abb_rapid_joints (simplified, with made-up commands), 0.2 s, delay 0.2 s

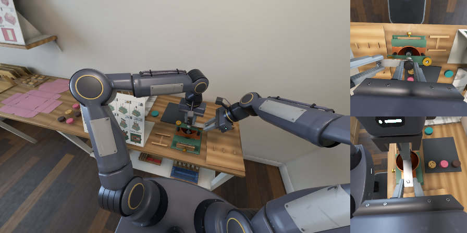R joints -14 18 -2 107 19 54 -89, 414 -52 181, 0 57 -82, 100 0 0, 24. L joints 1 35 51 92 -40 84 -125, 414 34 199, 0 0 -100, 6 100 0, 26. Torso joints 498. Base. Camera 47 18 658, 63 16 -76, 24 -97 0
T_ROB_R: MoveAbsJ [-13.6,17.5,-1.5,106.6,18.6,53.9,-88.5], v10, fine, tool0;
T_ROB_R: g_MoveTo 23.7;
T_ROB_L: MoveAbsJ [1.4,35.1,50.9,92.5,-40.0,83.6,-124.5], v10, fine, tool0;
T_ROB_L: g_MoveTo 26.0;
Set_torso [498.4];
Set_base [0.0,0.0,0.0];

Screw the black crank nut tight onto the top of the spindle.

T_ROB_R: MoveAbsJ [-13.6,17.5,-1.5,106.5,18.7,54.0,-88.5], v10, fine, tool0;
T_ROB_R: g_MoveTo 20.8;
T_ROB_L: MoveAbsJ [3.4,37.0,54.5,92.8,-42.5,85.0,-143.1], v80, fine, tool0;
T_ROB_L: g_MoveTo 41.0;
